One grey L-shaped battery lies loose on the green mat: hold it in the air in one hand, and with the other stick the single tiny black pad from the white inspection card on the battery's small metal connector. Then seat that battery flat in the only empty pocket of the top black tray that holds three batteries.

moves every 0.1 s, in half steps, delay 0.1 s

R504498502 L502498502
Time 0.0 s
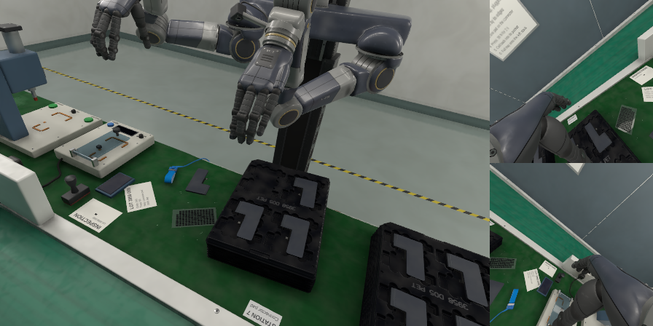C537 R439552419500600500456500410096t515488623i521606624m504606625r487607622l472604602e432554496 L511566370500600500544500590096t515512623i521394624m504394625r488393622l472396602e535583426

hold
Li501500500r500511501l500502501
Li502500500m501500500r500542494l502524507
L504500500i502500500m502500500r502563467l506554496
Lr503549448l507560468
Lr502521458l504536455
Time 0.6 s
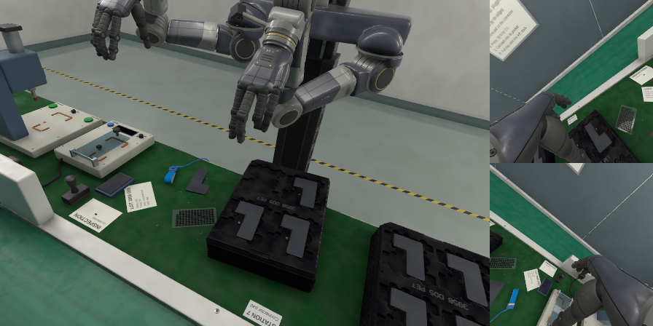C537 R439552419500600500456500410096t515488623i521606624m504606625r487607622l472604602e433554496 L511567370500600500544500590096t515512623i523394624m506394625r489458589l477452596e535583425

Ll501510466
L502498502l500500487
Lr500500498
Rm500498500 Lr500500498l501500498
Ri498500500m500481499r500489501l500498501 Lr500500498
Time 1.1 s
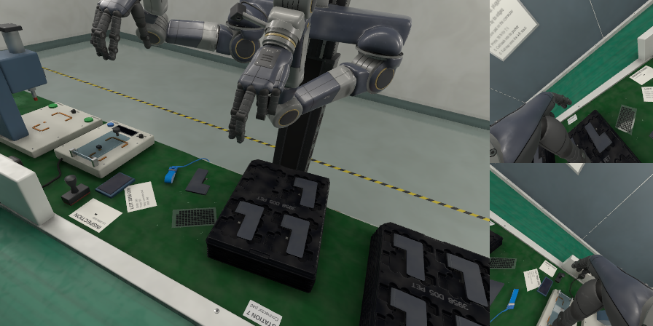C537 R439552419500600500456500410096t515488623i521606624m504606625r487607622l472604602e433554496 L511566370500600500544500590096t515512623i523394624m506394625r490461569l479462562e535582426

Ri496500500m500456485r500458494l502476507 Lr500500498
Ri495500500m502446462r502437467l506446496 Ll500499499
Rm502461457r503451448l507440468
Ri498500500m502484471r502479458l505464455 Lr500499499l500499499
Rl501490466
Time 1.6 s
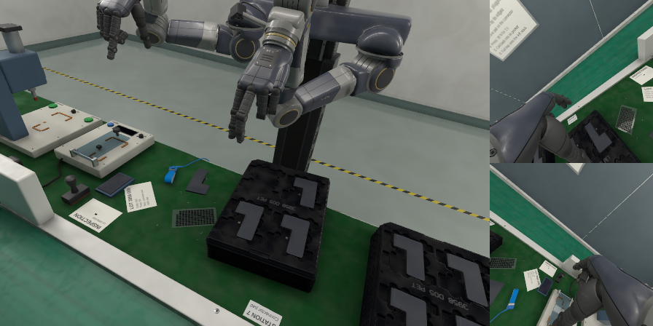C537 R439552419500600500456500410071t515488623i516604624m506544581r490539574l479538576e433554496 L511566370500600500544500590096t515512623i523394624m506394625r490460567l479461560e535582426

Rm500499494l500501485
Rm500500495r500500498 Lt500499500i501502500m500501500
Rr500500498l500501497 L500502504500504500500t500491501i500512501m500509500
Rr500500498 L495508511500510500500t500488501i500508501m500512500e495504515
Rr500500498 L488516519500520500500t500493501i500506500m500511500e491508529
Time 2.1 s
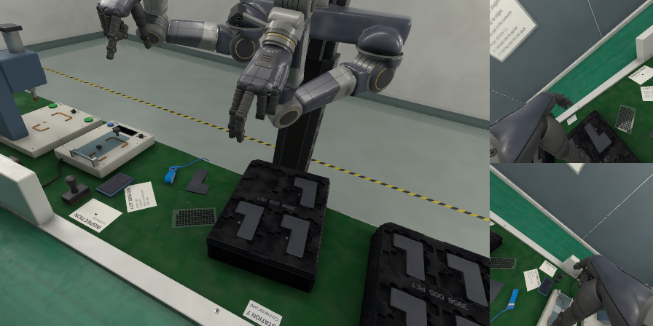C537 R439552419500600500456500410072t515488623i515606624m506544574r490539568l478539560e433554496 L510567371500600500547500588086t515504624i523404625m506402625r490460567l479461560e534583427

L480522526500528500500t500496500i500504500m500505500e490510537
Rr500501499l501500500 L473530535500536500500t500497500m500502500e489512547
Rr500501499 L468538541500544502500t500498500m500502500e487510556
L461546550500554502500t500490501i500506501m500506500r500500497l500500498e491516553
L453552557500562500500t500499500i501500500m501500500r500500499l501500500e500524540
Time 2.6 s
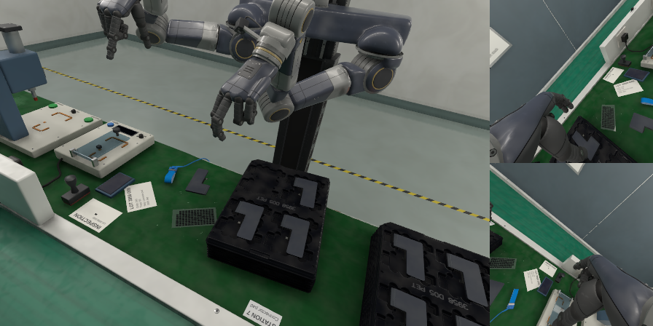C537 R439552419500600500456500410072t515488623i515606624m506544574r490540567l479539560e433554496 L502577381500600500577500564073t515497625i523409626m506409625r490460566l479461559e531586440

L450556561500568500500i500499500e505530530
L450558563500570500500m500497500r500500501l500500501
L450564561500568500500t500502500i500499500
L450570559500566502500
L457580553500558502500
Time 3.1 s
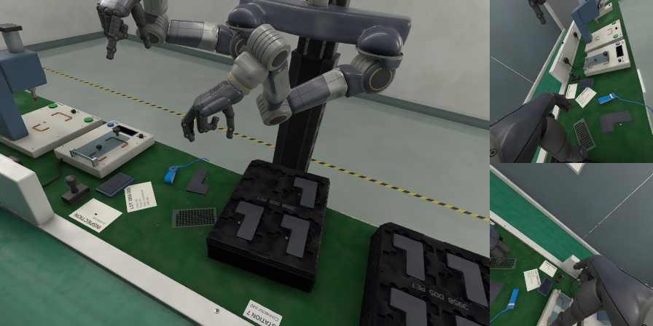C537 R439552419500600500456500410072t515488623i515606624m506544574r490540567l479539560e433554496 L487594397500600500600500505076t515499625i524408626m506408625r490460566l478461560e534595446

L468590541500544502500e520540518
L479594528500530500500e522540518
L490590517500518500500
L497578508500508500500
L500564504500504502500
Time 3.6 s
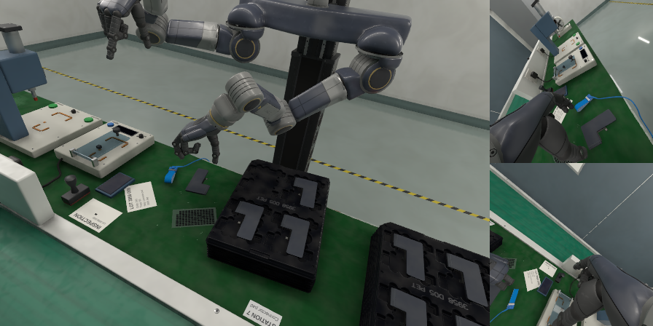C537 R439552419500600500456500410072t515488623i515606624m506544574r490540567l479539560e433554496 L481619404501600500598499479076t515499625i524408626m506408625r490460566l478461560e540606450

L502548502
L502534500
L502518502
L502506502
hold
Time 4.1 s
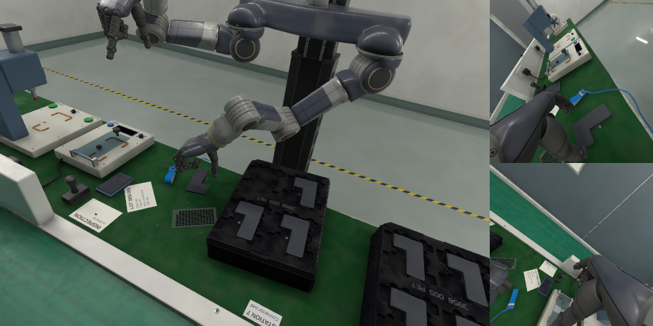C537 R439552419500600500456500410072t515488623i515606624m506544574r490540567l479539560e433554496 L481627404500600500597500478076t515499625i524408626m506408625r490460566l478461560e543610451

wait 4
L504496502
hold
hold
L504500502
L504510500
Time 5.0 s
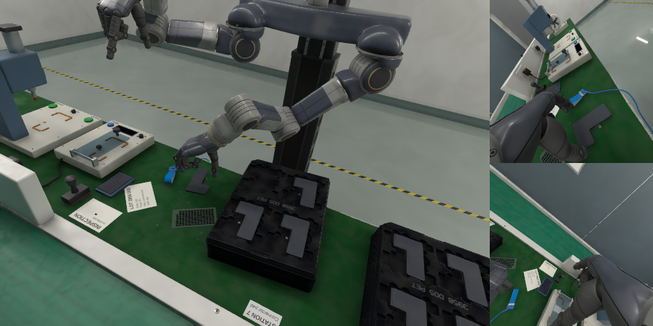C537 R439552419500600500456500410072t515488623i515606624m506544574r490540567l479539560e433554496 L481627404500600500598500478076t515499625i524408626m506408625r490460566l478461560e543610451

L502522498
L502532496
L502538496e508510503
L502534498
L502526500
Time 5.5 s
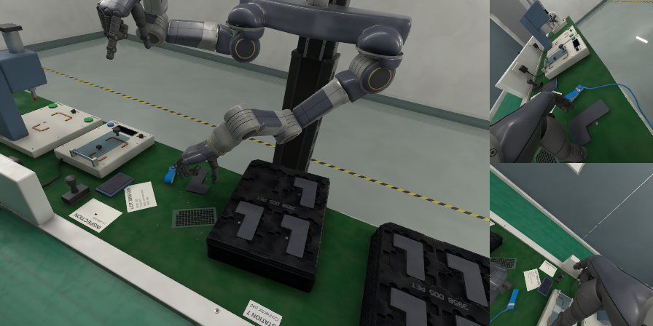C537 R439552419500600500456500410072t515488623i515606624m506544574r490540567l479539560e433554496 L481634404500600500598500478076t515499625i524408626m506408625r490460566l478461560e545613452

L504520502
L504514502
L502506500
hold
hold
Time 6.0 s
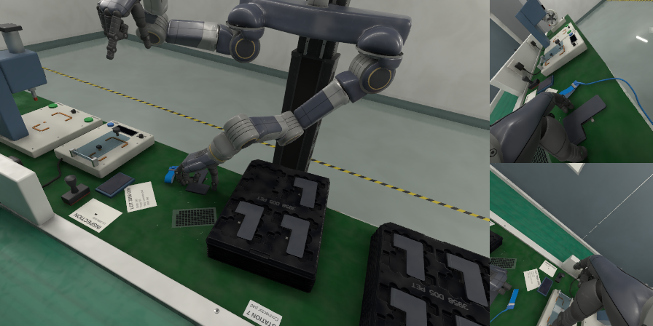C537 R439552419500600500456500410072t515488623i515606624m506544574r490540567l479539560e433554496 L481639403500600500598500478076t515499625i524408626m506408625r490460566l478461560e547615452

hold
L502502502
L502504502
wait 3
L502500500t500497500i500503500m500504501
Lt500496500i500504500m500505500
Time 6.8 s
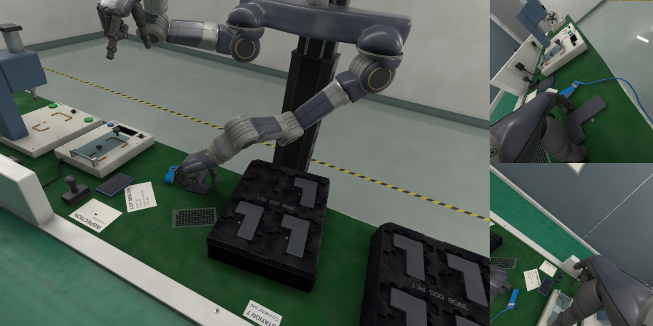C537 R439552419500600500456500410072t515488623i515606624m506544574r490540567l479539560e432554496 L481639403499600500598501478075t515498625i524409626m506408625r490460566l478461560e547615452

Li500504500m500505500
L504502502t500496500i500504500m500505500
Li500504500m500505500
Lt500496500i500504500m500505500
Lt500496500i500504500m500505500
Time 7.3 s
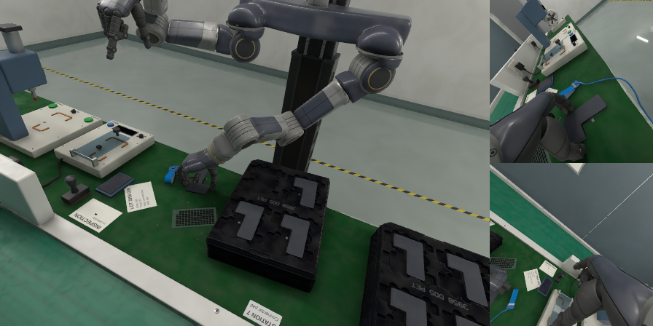C537 R440552419500600500456500410072t515488623i515606624m506544574r490540567l479539560e432554496 L481639403499600500598500478064t515494625i524415626m506415625r490460566l478461560e547615452

Lt500496500i500505500m500505500
Lt500496500m500505500
Lt500496500i500505500m500505500
Lt500501500m501500500
Lt500499500i500500499m500501500
Lt500492500i500502500m500503500r500500499l500500499
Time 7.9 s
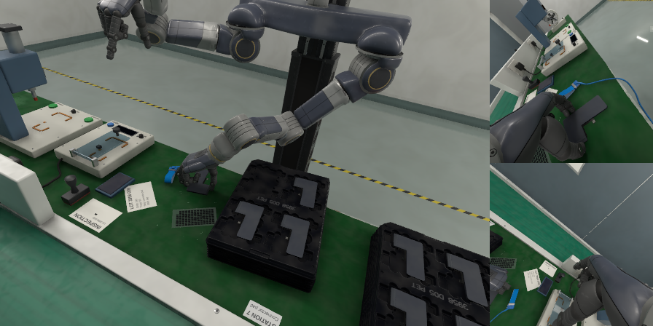C537 R439552419500600500456500410072t515488623i515606624m506544574r490540567l479539560e433554496 L481639404499600500598500478059t515493624i524419626m506419625r490460566l478461560e547615452

Lt501491500r500500497l500500498
Li500503500m500504499l501500497
Li499504500m500505499r500500497
Lr500499498l500499498
Lt501492500
